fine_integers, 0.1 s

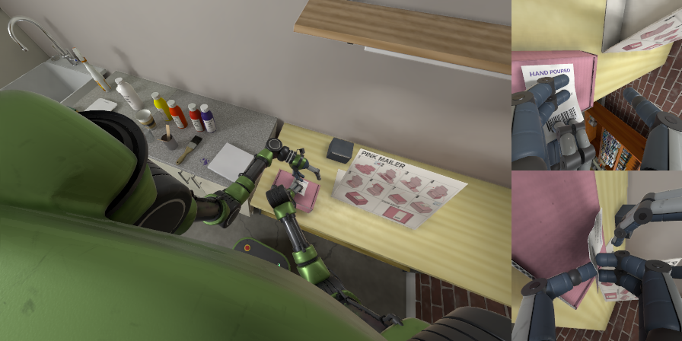R 466 -15 108, 80 -32 -51, 52 -8 85, 0, tips 0 -7 128, 12 7 130, -12 6 130. L 529 -42 152, 1 -67 -74, 2 -74 67, 72, tips 0 45 145, 12 -44 146, -12 -44 147. Base. Camera 90 29 916, 42 21 -89, 45 -90 0
46595,-1485,10837,17276,13209,6261,0,0,-677,12827,1151,662,12964,-1151,596,12979,52901,-4201,15191,24025,246,48,7212,0,4493,14549,1152,-4443,14645,-1152,-4415,14672,0,0,0

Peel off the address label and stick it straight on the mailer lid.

46307,-1741,10873,17205,13423,6519,0,0,-347,12685,1152,191,12673,-1152,126,12687,52700,-4216,13819,24027,248,48,7177,0,4486,14555,1152,-4432,14665,-1151,-4389,14693,3,-14,1
